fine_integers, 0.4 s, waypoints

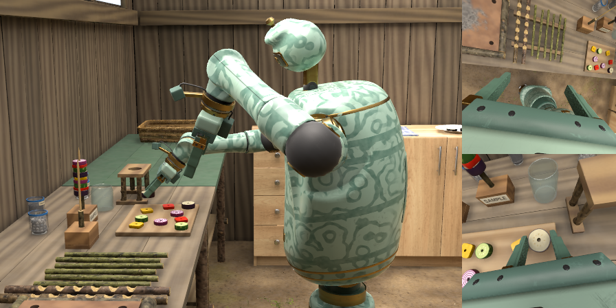R 607 -411 71, 67 9 -73, 13 -99 0, 43. L 349 285 327, 37 -23 -90, -8 -97 21, 110. Base. Camera 180 1533 586, 7 -98 -19, -100 -7 -1
60691,-41081,7065,-28755,-1918,-11274,4349,34943,28516,32682,28579,-620,5618,11000,0,0,0

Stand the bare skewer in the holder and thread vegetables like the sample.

63859,-28906,17196,-28158,-3561,-11030,4017,34949,28554,32668,28575,-621,5622,11000,-3,6,-1
